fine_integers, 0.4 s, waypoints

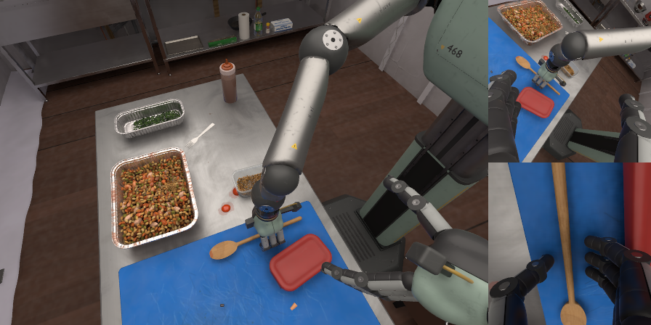R 599 34 31, 0 0 -100, -4 100 0, 39, tips 0 -30 145, 23 27 146, 0 28 147, -23 28 146. L 529 210 418, 17 -78 -60, -76 -49 43, 126, tips 0 76 145, 23 -74 147, 0 -74 147, -23 -74 147. Camera 724 278 772, -17 -56 -81, -94 34 -4
59864,3390,3129,-619,31402,64,3939,0,-2952,14478,2303,2742,14638,0,2757,14653,-2303,2778,14649,52851,20994,41814,21248,-8905,6554,12610,0,7575,14485,2303,-7410,14652,0,-7410,14652,-2303,-7410,14652

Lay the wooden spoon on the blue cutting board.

59882,3380,3515,-620,31403,64,3912,0,-2868,14470,2303,2754,14631,0,2748,14645,-2303,2734,14638,52856,20981,41813,21257,-8915,6563,12610,0,7575,14485,2303,-7410,14652,0,-7410,14652,-2303,-7410,14652
